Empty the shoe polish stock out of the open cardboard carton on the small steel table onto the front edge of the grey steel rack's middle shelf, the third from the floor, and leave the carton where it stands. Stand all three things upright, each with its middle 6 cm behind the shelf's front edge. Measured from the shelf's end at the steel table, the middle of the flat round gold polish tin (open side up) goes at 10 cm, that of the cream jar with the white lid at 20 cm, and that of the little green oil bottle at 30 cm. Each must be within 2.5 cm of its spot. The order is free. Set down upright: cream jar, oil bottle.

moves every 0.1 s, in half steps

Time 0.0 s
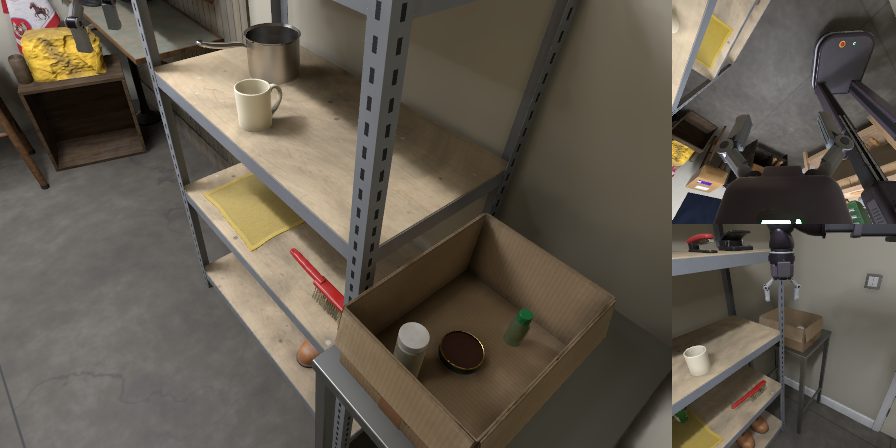C544 R428564405501600500489500401070e414515383

R500500500500500500460
R514500492500500500460
R535500479500498500460
R558500463500498500460
R579500450500498500500
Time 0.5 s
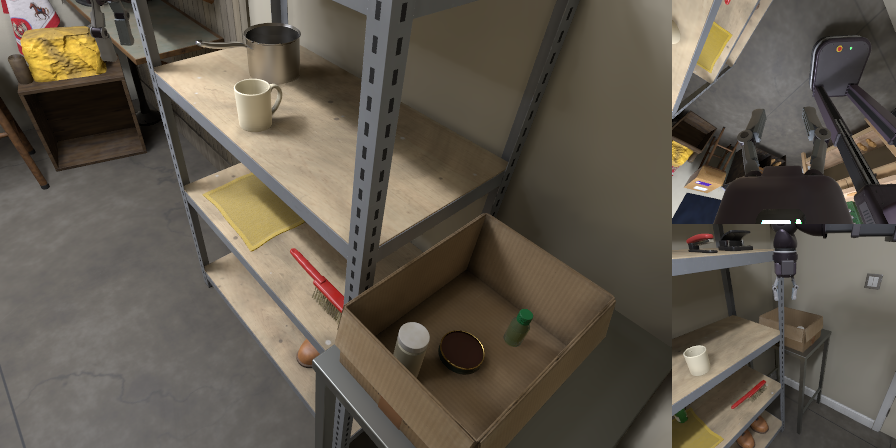C544 R436564399500600500490500400035e420515380

R589500443500496500500
R593500444500496500500
R593500444500496500500
R593500444500496500500
R593500444499496498500
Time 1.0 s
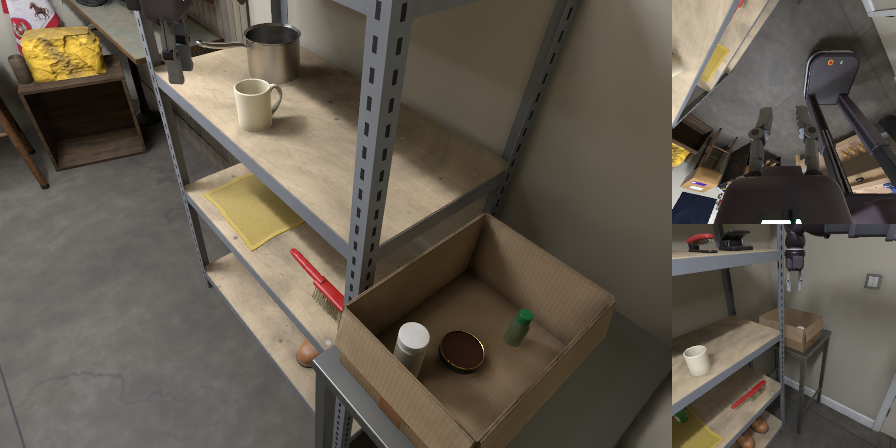C544 R461564384500600501494501400026e441515368

R594500445499496498500
R595500447
R595500447500496500500
R596500449
R597500451497496499500
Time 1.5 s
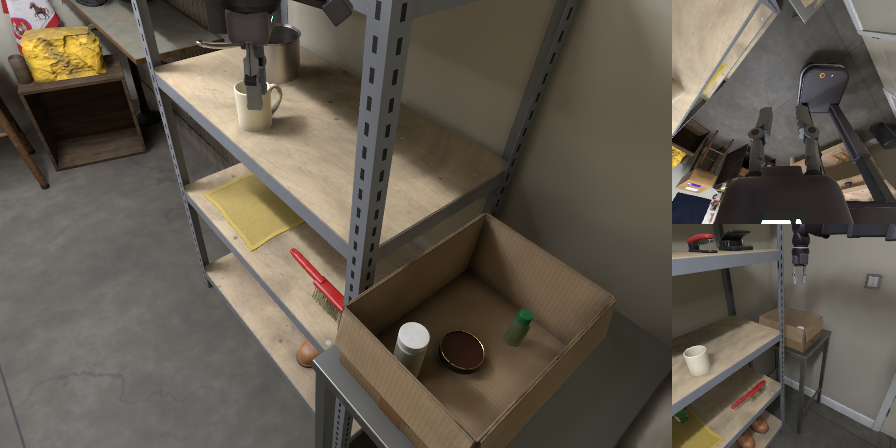C544 R487564370500600501497501400026e464515357

R597500453497496499500
R598500455499496498500
R600500460500496500500
R603500466500496500500
R606500473
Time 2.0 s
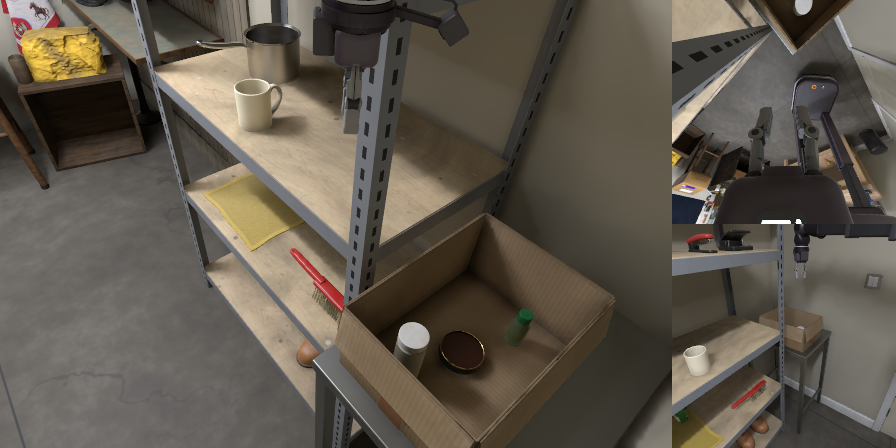C544 R514564359500600501501501400026e489515349

R607500481499496498500
R606500490
R608500498500496500500
R609500506500496500500
R609500511
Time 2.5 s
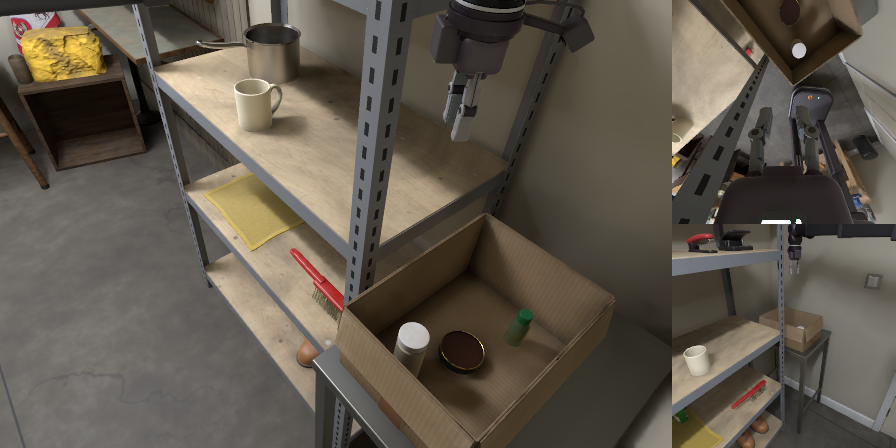C544 R543564358500600500504500400026e517515348

R601500514499496498500
R592500518
R574500517500498500500
R556500514500498500500
R532500508
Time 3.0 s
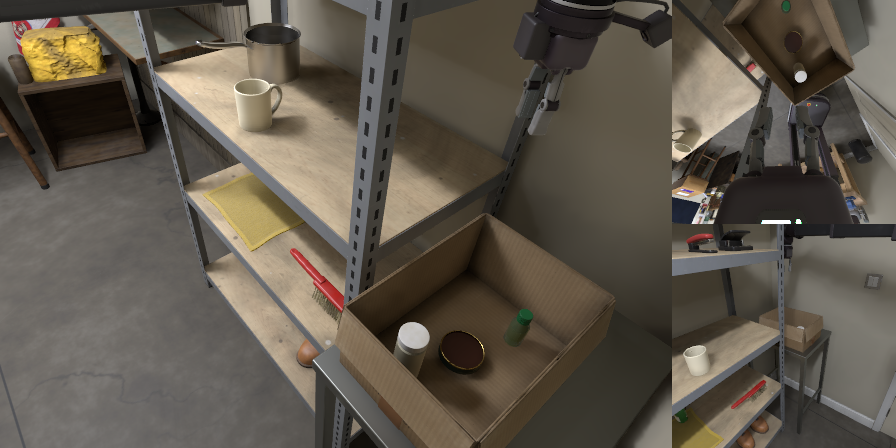C544 R564564362500600500507500400026e539515353

R512500504
hold
hold
hold
R500502500
R500506500
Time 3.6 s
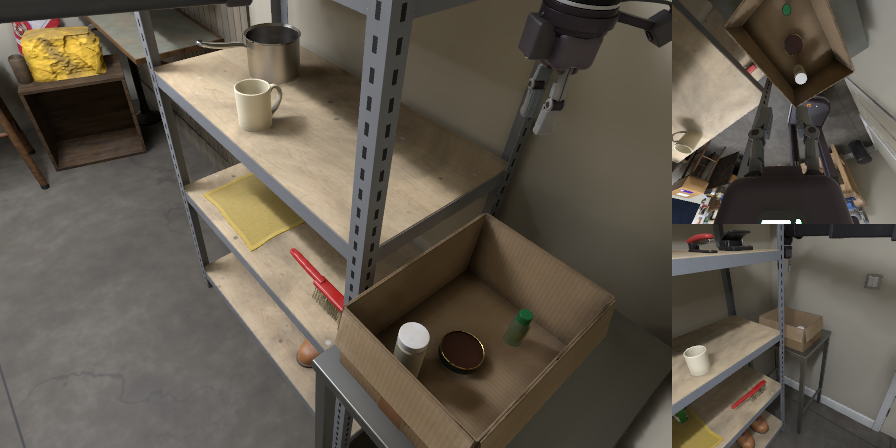C544 R564564362500600500507500400026e541515354

R500512500e500514500
R500520500e500520500
R500528500e500528500
R500534500e500534500
R500540500e500538500
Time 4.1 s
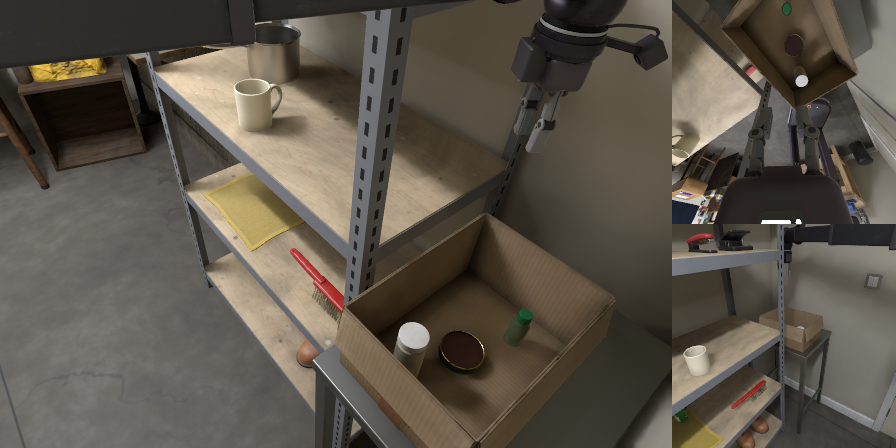C544 R564571362500600500507500400026e541522354

R500544500e500542500
R500550500e500544500
R500556500e500544500
R500558500e500544500
R500558500e500544500
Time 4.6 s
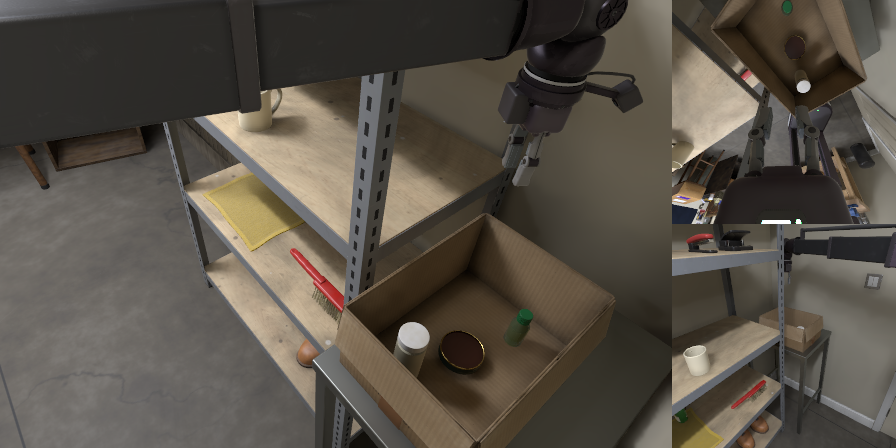C544 R564584362500600500507500400026e541534354

R500558500e500544500
R500556500e500544500
R500560500e500544500
R500558500e500544500
R500558500e500544500
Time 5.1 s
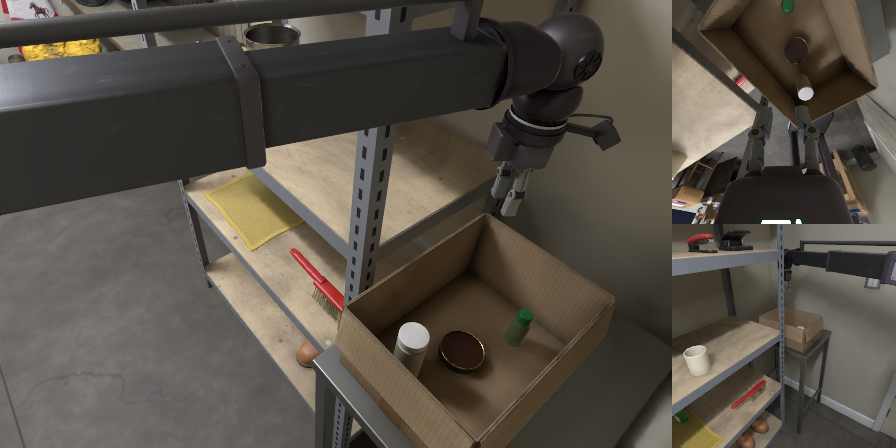C544 R564596362500600500507500400026e540546354

R500558500e500544500
R500558500e500544500
R500560500e500544500
R500556500e500544500
R500556500e500544500
